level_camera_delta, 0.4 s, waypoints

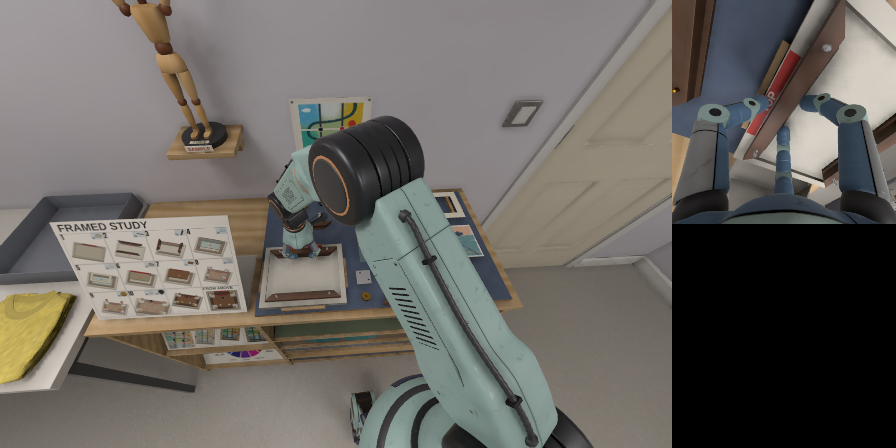R -106 694 420, 4 100 4, 6 4 -100, 41, tips 0 -29 147, 25 15 146, -25 14 147. Base. Camera 737, 0 79 61, 100 0 0

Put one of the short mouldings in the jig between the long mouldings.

R513462494500513500501t500499500i501501500m499501500
